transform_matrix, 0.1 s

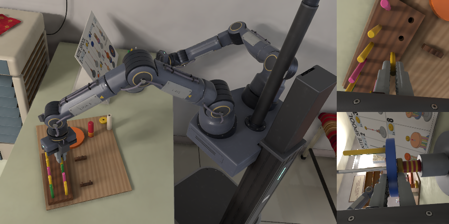R 577 110 110, 18 98 0, 1 0 -100, 14. L 303 701 92, 0 0 -100, 3 -100 0, 8. Base. Camera -441 1001 1100, 49 -54 -69, -64 -75 14
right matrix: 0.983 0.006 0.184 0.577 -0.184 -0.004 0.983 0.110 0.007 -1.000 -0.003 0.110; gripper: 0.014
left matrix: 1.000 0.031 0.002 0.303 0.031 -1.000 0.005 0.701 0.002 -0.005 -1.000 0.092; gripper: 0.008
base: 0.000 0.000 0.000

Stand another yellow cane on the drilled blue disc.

right matrix: 0.983 0.007 0.185 0.577 -0.185 -0.001 0.983 0.111 0.007 -1.000 0.000 0.110; gripper: 0.000
left matrix: 1.000 0.031 0.002 0.303 0.031 -1.000 0.005 0.701 0.002 -0.005 -1.000 0.098; gripper: 0.000
